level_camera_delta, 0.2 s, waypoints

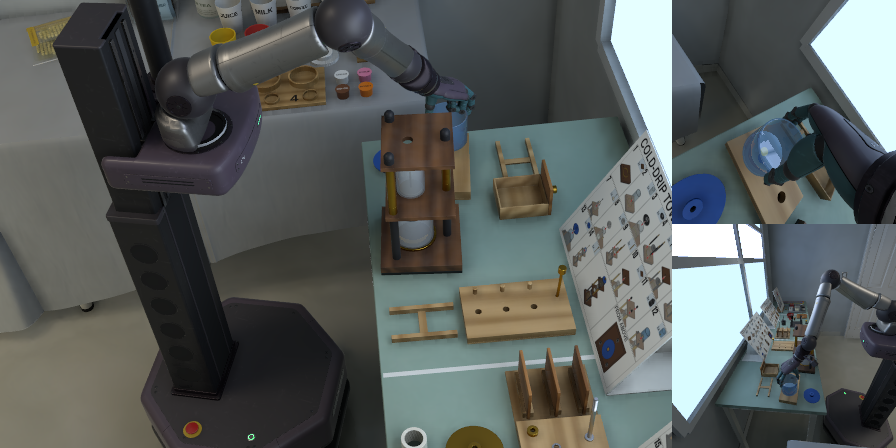R 114 1367 1635, 0 100 0, 88 0 48, 86, tips 15 -3 125, 24 98 125, 6 98 125, -10 42 57, -22 41 51. Base. Camera 1490, -7 72 69, 99 10 0

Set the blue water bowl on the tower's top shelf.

R497456490500495500485t500518502i499491502m500491500r500500500l500501499
